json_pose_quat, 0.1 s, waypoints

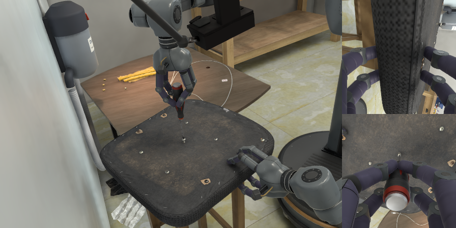R 678 -323 377, 0 0 -100, 46 -89 0, 0, tips 23 -10 176, 22 8 174, -22 7 174, -22 -9 174. L 647 -111 167, -11 -90 -42, -5 -42 91, 63, tips 23 46 175, 22 -37 174, -22 -36 175, -22 46 175. Camera 1243 319 873, -53 -65 -54, -71 69 -14
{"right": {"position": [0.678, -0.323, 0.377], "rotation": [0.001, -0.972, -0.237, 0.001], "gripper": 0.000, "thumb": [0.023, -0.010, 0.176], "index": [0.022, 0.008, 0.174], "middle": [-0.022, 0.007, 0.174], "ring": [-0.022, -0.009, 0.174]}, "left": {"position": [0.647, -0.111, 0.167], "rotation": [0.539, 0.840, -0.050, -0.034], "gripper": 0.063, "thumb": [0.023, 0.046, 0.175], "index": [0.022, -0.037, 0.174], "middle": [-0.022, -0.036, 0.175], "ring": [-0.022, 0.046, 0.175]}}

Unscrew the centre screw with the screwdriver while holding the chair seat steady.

{"right": {"rotation": [0.002, -1.000, -0.025, 0.001], "thumb": [0.022, 0.000, 0.171], "index": [0.021, -0.007, 0.167], "middle": [-0.023, -0.006, 0.168], "ring": [-0.023, 0.007, 0.166]}, "left": {"position": [0.648, -0.112, 0.165], "rotation": [0.529, 0.846, -0.053, -0.033], "gripper": 0.050, "thumb": [0.022, 0.015, 0.167], "index": [0.021, 0.006, 0.157], "middle": [-0.023, 0.008, 0.155], "ring": [-0.023, -0.003, 0.161]}}
